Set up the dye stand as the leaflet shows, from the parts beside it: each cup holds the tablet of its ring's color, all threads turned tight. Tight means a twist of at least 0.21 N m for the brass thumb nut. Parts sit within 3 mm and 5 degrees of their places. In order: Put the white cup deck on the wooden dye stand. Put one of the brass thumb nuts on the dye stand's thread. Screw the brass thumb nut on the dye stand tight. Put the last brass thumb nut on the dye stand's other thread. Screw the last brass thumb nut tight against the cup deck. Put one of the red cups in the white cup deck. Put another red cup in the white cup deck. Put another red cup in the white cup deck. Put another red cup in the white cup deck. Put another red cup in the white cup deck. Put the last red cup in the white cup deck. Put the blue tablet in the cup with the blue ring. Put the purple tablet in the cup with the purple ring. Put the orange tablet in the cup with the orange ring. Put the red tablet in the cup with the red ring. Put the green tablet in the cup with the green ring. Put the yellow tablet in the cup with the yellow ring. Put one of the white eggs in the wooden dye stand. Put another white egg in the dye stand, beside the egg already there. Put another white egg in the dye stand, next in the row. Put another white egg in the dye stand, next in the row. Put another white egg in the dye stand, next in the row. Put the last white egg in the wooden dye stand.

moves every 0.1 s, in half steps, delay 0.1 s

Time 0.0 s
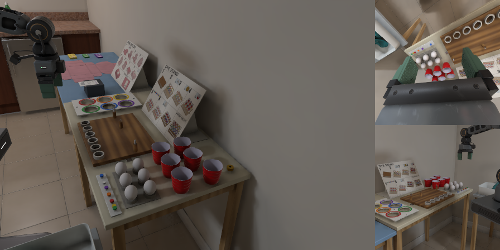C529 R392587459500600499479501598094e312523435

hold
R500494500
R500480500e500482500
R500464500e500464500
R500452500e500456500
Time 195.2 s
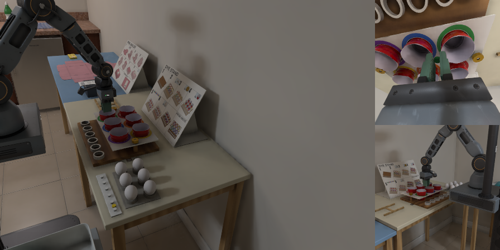C529 R411641536501600500450501587013e373525497

R487526544
R496518519
R500506508
R500502502
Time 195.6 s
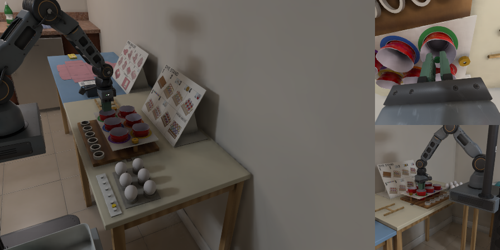C529 R410644542501600500450500587013e374529502

hold
hold
hold
R500524500
R502552500
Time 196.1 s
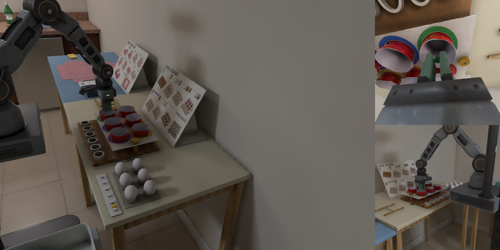C529 R410645543501600500450500587013e375530502

R502568500
R500568500
R498552498
R500532500500500500503
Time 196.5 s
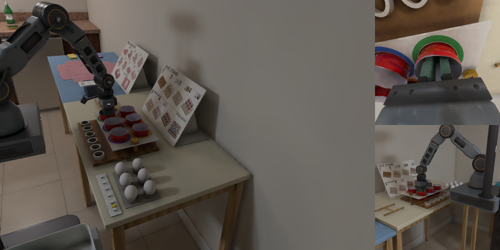C529 R410659542500600500450500587013e379538508

R500514500
R500500500
R500480500
R500458500
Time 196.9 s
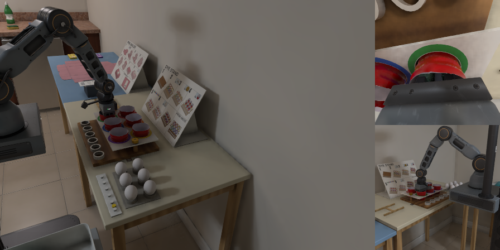C529 R410661543500600500450500587016e380539508

R500440500
R500432498
R500438498
R500450500
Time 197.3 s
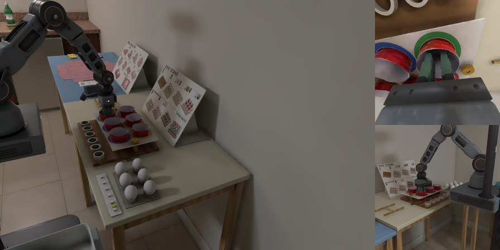C529 R410648542501600500450500587016e375530502

R500472502
hold
hold
hold
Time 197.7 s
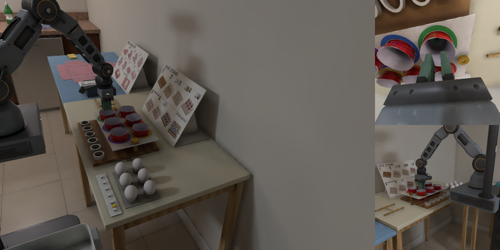C529 R410643543501600500450500587016e374528501

R508492488493500495540
R517482474488500492540
R526478460481500490540
R530482451477500487540
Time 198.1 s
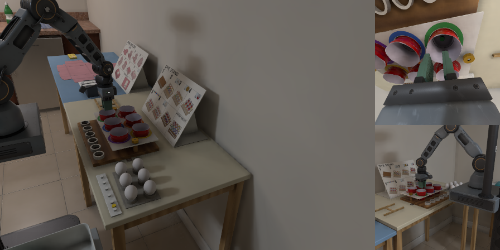C529 R413640537505600492450510586031e373527499

R526490458479500488540
R518498470486500491540
R511502483493500495540
R503500495498500498536
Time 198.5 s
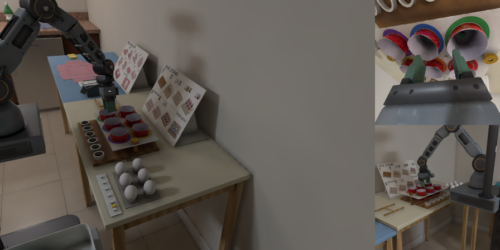C529 R417639530512597481452523585067e373526499

R500500500
R500500500
hold
hold
